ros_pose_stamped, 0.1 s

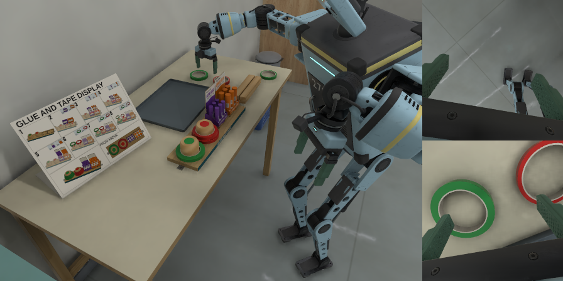R 369 -687 62, -3 0 -100, -54 84 1, 110. L 395 341 286, 20 1 -98, -12 -99 -3, 110. Base. Camera 779 807 833, -21 -74 -64, -96 29 -3
right_pose: {position: {x: 0.3692, y: -0.6871, z: 0.0616}, orientation: {x: 0.282, y: -0.959, z: -0.002, w: 0.014}}
right_gripper: {position: 0.1100}
left_pose: {position: {x: 0.3952, y: 0.3407, z: 0.2857}, orientation: {x: -0.993, y: 0.060, z: -0.101, w: 0.010}}
left_gripper: {position: 0.1097}
base: {forward: 0.0000, left: 0.0000, turn_left: 0.000}

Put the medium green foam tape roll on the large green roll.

right_pose: {position: {x: 0.3939, y: -0.7129, z: 0.0616}, orientation: {x: 0.240, y: -0.971, z: 0.003, w: 0.013}}
left_pose: {position: {x: 0.3946, y: 0.3410, z: 0.2857}, orientation: {x: -0.993, y: 0.060, z: -0.101, w: 0.009}}
base: {forward: -0.0001, left: 0.0000, turn_left: 0.000}
